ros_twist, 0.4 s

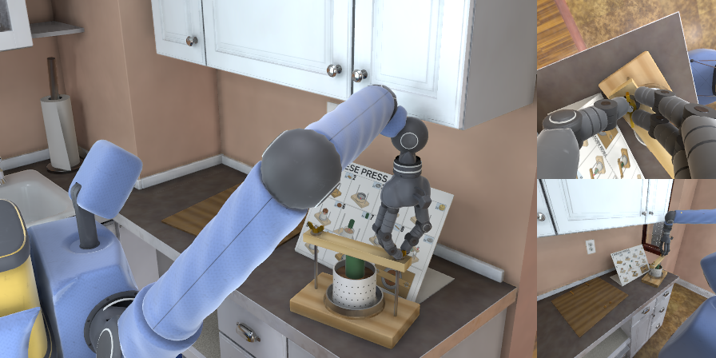R 682 -297 1140, 0 0 -100, -98 20 0, 4, tips 0 -8 175, 15 19 178, -15 18 178. Base. Camera -135 -1251 1826, 42 82 -39, 88 -46 -3

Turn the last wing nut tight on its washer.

twist: {linear: {x: 0.000, y: 0.000, z: 0.000}, angular: {x: 0.00, y: 0.00, z: -0.12}}
gripper: {position: 0.009}
thumb: {thumb_x: 0.000, thumb_y: -0.022, thumb_z: 0.010}
index: {index_x: 0.000, index_y: 0.000, index_z: 0.000}
middle: {middle_x: 0.000, middle_y: 0.030, middle_z: 0.012}
cmd_vel: {linear: {x: 0.000, y: 0.000}, angular: {z: 0.000}}
